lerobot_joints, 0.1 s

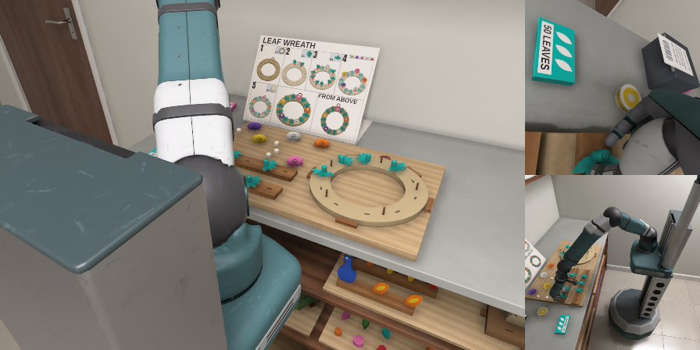R joints -40 52 83 21 -15, 540 404 54, -6 -25 -97, 60 76 -24, 14, tips 15 26 124, 16 67 125, 7 44 74. Torso joints 642. Base. Camera -195 -259 595, 69 46 -56, 54 -84 -3
{"j1.pos": -39.6, "j2.pos": 51.5, "j3.pos": 83.4, "j4.pos": 21.2, "j5.pos": -15.0, "grip.pos": 15, "thumb_x.pos": 14.8, "thumb_y.pos": 26.0, "thumb_z.pos": 124.2, "index_x.pos": 15.6, "index_y.pos": 67.2, "index_z.pos": 125.1, "middle_x.pos": 6.6, "middle_y.pos": 43.5, "middle_z.pos": 73.8, "t1.pos": 641.8, "forward.pos": 0.0, "left.pos": 0.0, "turn_left.pos": 0.0}

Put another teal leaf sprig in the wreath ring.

{"j1.pos": -39.6, "j2.pos": 51.6, "j3.pos": 83.5, "j4.pos": 21.2, "j5.pos": -15.0, "grip.pos": 8, "thumb_x.pos": 14.8, "thumb_y.pos": 31.0, "thumb_z.pos": 124.2, "index_x.pos": 14.6, "index_y.pos": 63.3, "index_z.pos": 125.1, "middle_x.pos": 6.5, "middle_y.pos": 43.7, "middle_z.pos": 73.4, "t1.pos": 641.7, "forward.pos": 0.0, "left.pos": 0.0, "turn_left.pos": 0.0}
